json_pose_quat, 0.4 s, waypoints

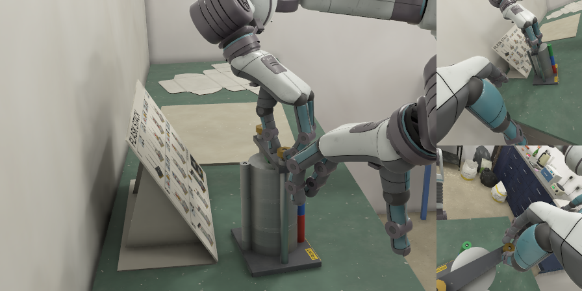R 595 214 246, 1 -1 -100, -73 68 -2, 15, tips 21 41 153, 34 76 154, 8 77 154. L 551 501 262, 3 -23 -97, -66 73 -19, 119, tips 22 14 152, 30 -130 154, 6 -130 154. Base. Camera 735 1163 620, -3 -93 -36, -100 4 -4
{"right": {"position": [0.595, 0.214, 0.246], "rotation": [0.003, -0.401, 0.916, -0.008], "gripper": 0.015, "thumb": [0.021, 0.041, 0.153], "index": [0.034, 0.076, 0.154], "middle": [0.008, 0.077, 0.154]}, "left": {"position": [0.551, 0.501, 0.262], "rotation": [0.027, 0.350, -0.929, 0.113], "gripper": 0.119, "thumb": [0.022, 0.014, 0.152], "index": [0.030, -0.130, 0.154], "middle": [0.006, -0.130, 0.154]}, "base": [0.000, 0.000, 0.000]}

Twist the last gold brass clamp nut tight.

{"right": {"position": [0.593, 0.213, 0.247], "rotation": [0.005, -0.044, 0.999, -0.002], "gripper": 0.000, "thumb": [0.023, 0.055, 0.148], "index": [0.032, 0.067, 0.151], "middle": [0.008, 0.071, 0.151]}, "left": {"position": [0.551, 0.501, 0.261], "rotation": [0.027, 0.352, -0.929, 0.110]}}
